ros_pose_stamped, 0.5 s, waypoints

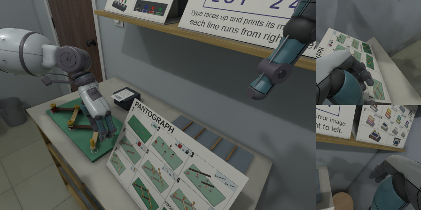R 592 -99 521, 0 -1 -100, 87 -50 0, 119, tips 21 -14 152, 30 130 154, 6 130 155. L 431 328 172, 1 0 -100, -27 96 -1, 33, tips 22 -31 153, 34 -85 155, 9 -85 155. Base. Camera 334 -136 609, 48 66 -58, 83 -56 6
right_pose: {position: {x: 0.5916, y: -0.0989, z: 0.5210}, orientation: {x: 0.866, y: 0.500, z: -0.004, w: 0.003}}
right_gripper: {position: 0.1190}
right_thumb: {thumb_x: 0.0213, thumb_y: -0.0136, thumb_z: 0.1519}
right_index: {index_x: 0.0299, index_y: 0.1296, index_z: 0.1536}
right_middle: {middle_x: 0.0058, middle_y: 0.1303, middle_z: 0.1545}
left_pose: {position: {x: 0.4306, y: 0.3282, z: 0.1724}, orientation: {x: -0.134, y: 0.991, z: -0.003, w: 0.003}}
left_gripper: {position: 0.0332}
left_thumb: {thumb_x: 0.0216, thumb_y: -0.0312, thumb_z: 0.1532}
left_index: {index_x: 0.0338, index_y: -0.0848, index_z: 0.1547}
left_middle: {middle_x: 0.0093, middle_y: -0.0847, middle_z: 0.1546}
base: {forward: 0.0000, left: 0.0000, turn_left: 0.000}

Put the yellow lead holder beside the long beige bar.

right_pose: {position: {x: 0.5903, y: -0.0988, z: 0.5216}, orientation: {x: 0.866, y: 0.500, z: -0.003, w: 0.002}}
right_thumb: {thumb_x: 0.0212, thumb_y: -0.0135, thumb_z: 0.1519}
left_pose: {position: {x: 0.4337, y: 0.3166, z: 0.1843}, orientation: {x: -0.108, y: 0.994, z: 0.001, w: 0.000}}
left_gripper: {position: 0.0333}
left_thumb: {thumb_x: 0.0215, thumb_y: -0.0316, thumb_z: 0.1532}
left_index: {index_x: 0.0337, index_y: -0.0844, index_z: 0.1547}
base: {forward: 0.0000, left: -0.0001, turn_left: 0.000}
